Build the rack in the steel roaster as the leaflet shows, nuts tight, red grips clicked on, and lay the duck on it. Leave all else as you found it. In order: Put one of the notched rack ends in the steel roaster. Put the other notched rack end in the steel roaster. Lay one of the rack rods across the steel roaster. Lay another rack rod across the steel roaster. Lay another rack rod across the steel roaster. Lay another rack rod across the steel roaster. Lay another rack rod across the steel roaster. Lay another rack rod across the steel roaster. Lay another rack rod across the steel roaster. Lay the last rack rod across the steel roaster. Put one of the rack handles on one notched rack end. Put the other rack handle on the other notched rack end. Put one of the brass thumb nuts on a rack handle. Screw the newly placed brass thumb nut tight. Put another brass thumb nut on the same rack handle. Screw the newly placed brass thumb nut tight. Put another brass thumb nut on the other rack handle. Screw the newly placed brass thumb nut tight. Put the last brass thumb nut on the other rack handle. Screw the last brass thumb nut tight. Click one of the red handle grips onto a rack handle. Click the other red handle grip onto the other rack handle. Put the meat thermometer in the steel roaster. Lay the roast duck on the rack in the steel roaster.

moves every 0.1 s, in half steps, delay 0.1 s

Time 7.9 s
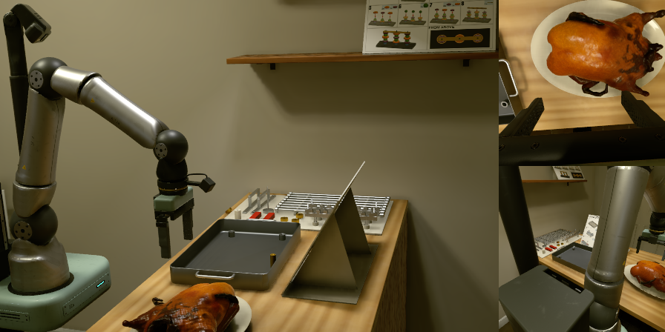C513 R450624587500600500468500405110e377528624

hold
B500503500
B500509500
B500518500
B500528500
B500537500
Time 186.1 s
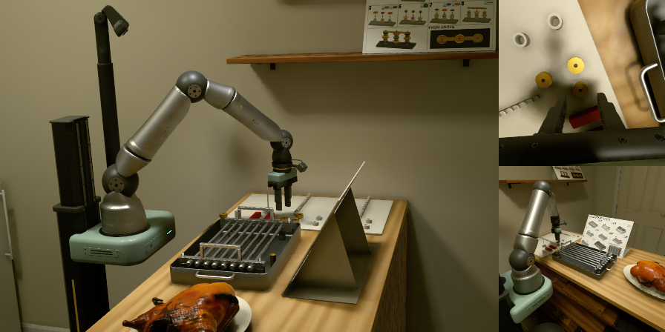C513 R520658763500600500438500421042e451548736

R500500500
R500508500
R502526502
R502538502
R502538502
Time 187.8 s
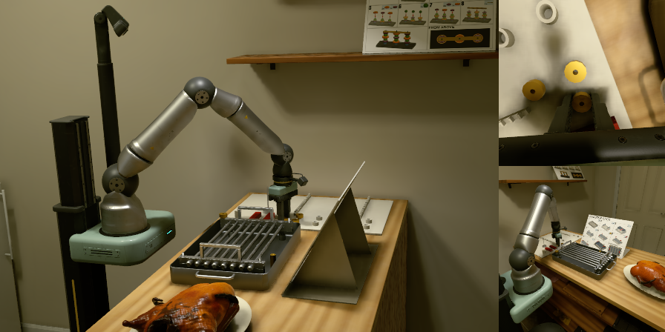C513 R520670764500600500438500421026e456553737

R501446492500496500500e476478484
R502442474500474500500e474478476
R502452460500450500500e477482464
R503460446500436500500e481486454
R502466439500430500500e482490450
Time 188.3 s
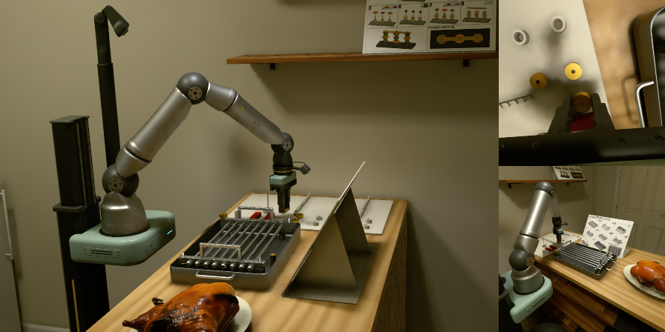C513 R521659760500600500450500413026e451548731

R502470438498428500500e484492451
R502470436498428500500e483494453
R504470438500428500500
R504470438500428500500
R502470438500430500500
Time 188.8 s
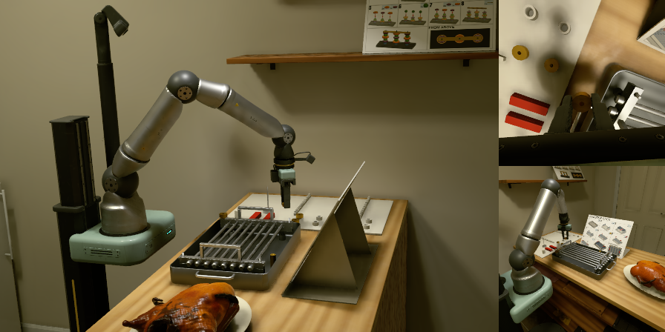C513 R521649741500600500522500403026e446546718

R502472438500430500500
R504474440500432500500
R502474448500440500500
R500480460498454500500
R500488472498468500500
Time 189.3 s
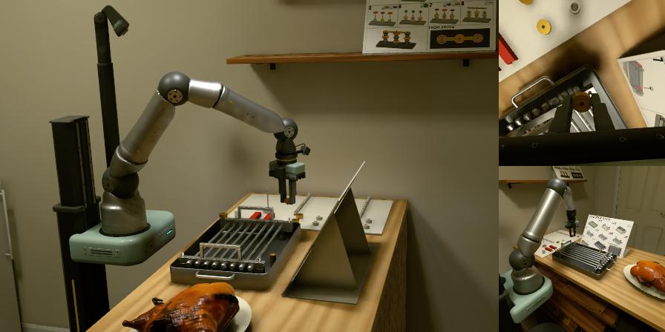C513 R522642726501600500573500432026e441546706

R502494488500482502500
R501498496
hold
hold
R500516500
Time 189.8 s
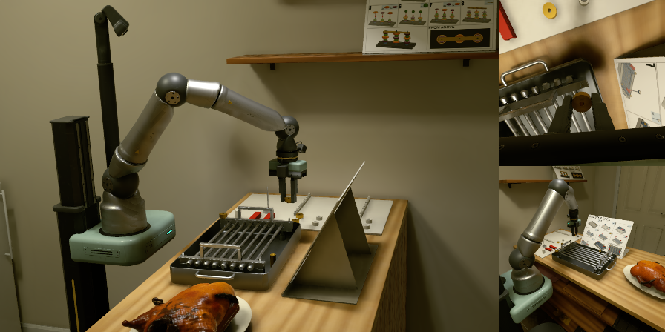C513 R522640721500600500586500449026e440546704

R500534500500502498500
R500540500
R500538500
R500534500
R500530500
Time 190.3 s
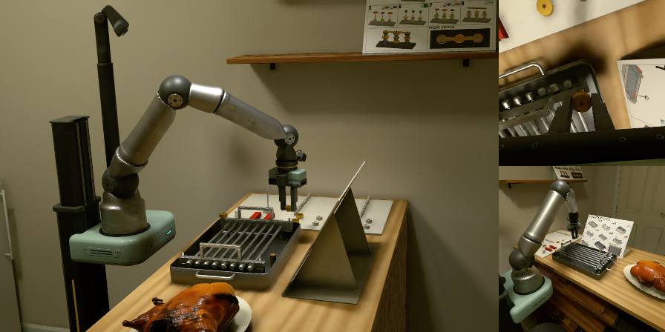C513 R522648721501600500585499448026e443548703

R500516500
R500504500
hold
hold
R500500500
R500504500
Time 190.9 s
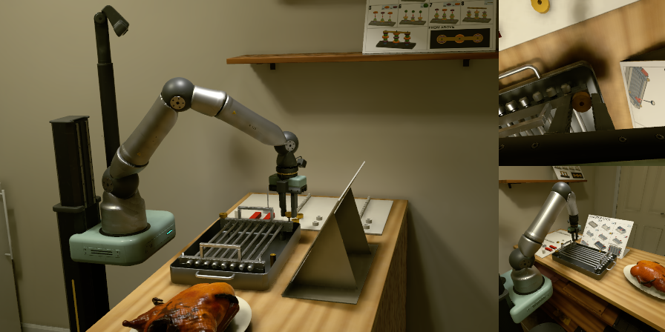C513 R522652721501600500585499448026e444550703

R500508500
R500510500
R500510500e505508493
R500510500
R500510500
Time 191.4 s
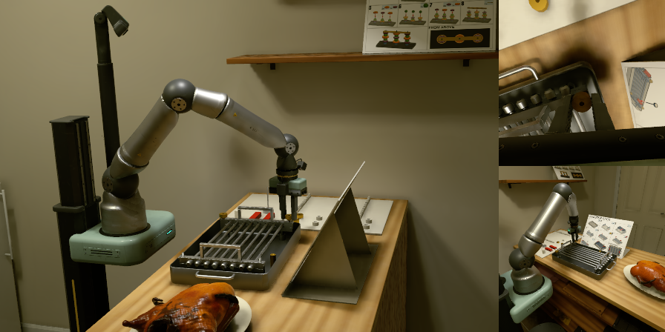C513 R522654721501600500585499448026e445551702

hold
hold
R500500500
hold
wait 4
R500500500500524500500
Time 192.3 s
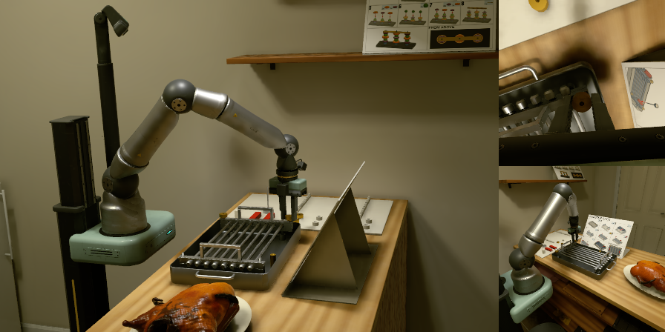C513 R522654721501600500585499448026e445551702

R500500500500552500500
R500500500500576500500
R500500500500594500500
R502500500500602502500
R502500500500602502500
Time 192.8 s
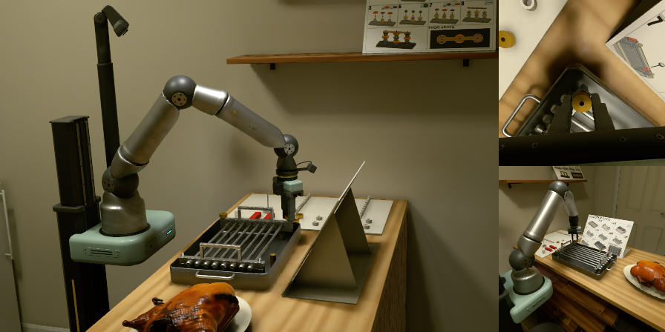C513 R522654721501600500536499407026e445549708

R502500500500602500500
R500500500500604500500e502494525
R500500500500604500500
R500500498500602500500
R500500498500602500500
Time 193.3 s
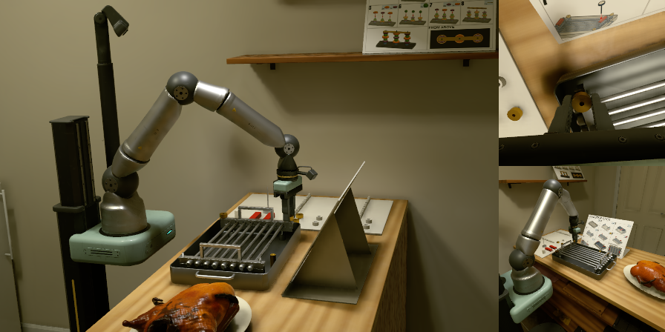C513 R522654721500600500441500419026e446547716

R500500498500602500500
R500500500500602500500
R498500500498602500500
R498500500500602502500
R498500498500604500500
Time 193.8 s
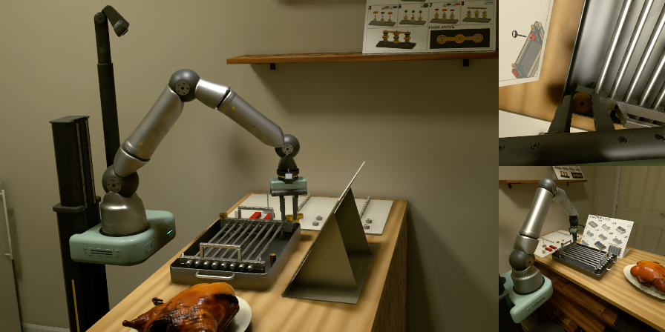C513 R522654721500600500400500494026e447545725

R498500500500604500500e502498523
R498500500500602502500
R498500500500602500500
R498500500500600500500
R498500500500584502500
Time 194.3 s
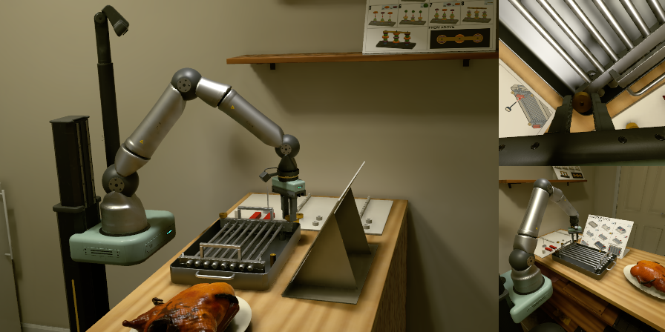C513 R522654721500600501449499586026e448545732

R498500502498562502500
R498498502498532500500
R498498500500510500500
R498500500
hold
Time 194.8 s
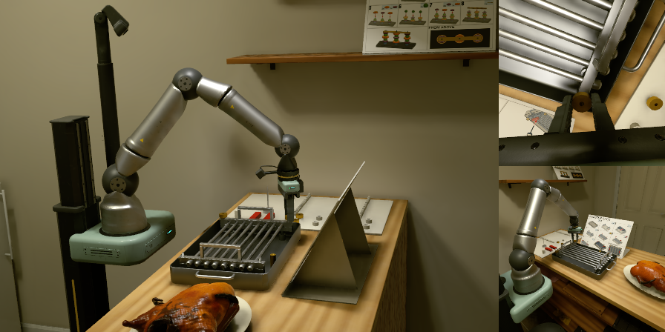C513 R522654721500600501486499599026e448545736

R498500500500498500510
R498500500500498500509
hold
R500500502
R500500502500496500500
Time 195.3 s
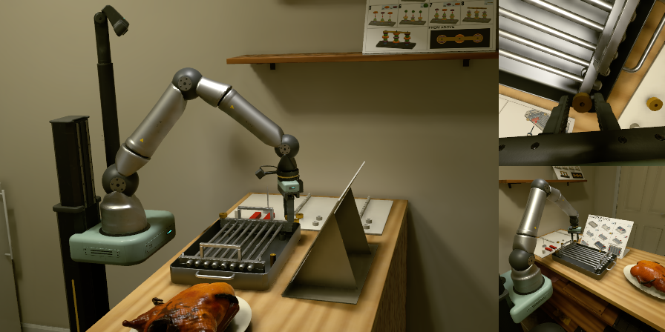C513 R522654721500600501485500599035e448545736

R500500500500476500500
R500500498500450500500
R500500498500422500500
R500500502500404500500
R500500500500396500500e495500467
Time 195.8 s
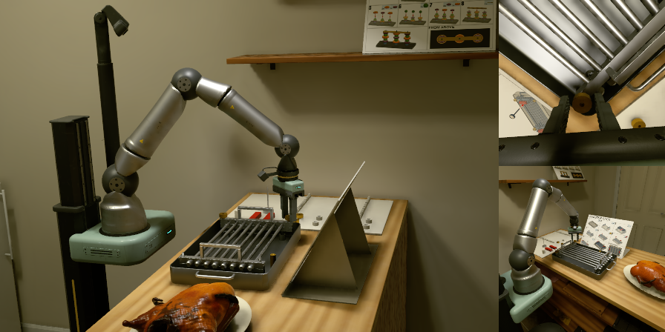C513 R522654721500600501442499582035e448545733

R500500500500394500500
R500500500500396500500
R500500500500396500500
R500500498500394500500
R500500500500394500500
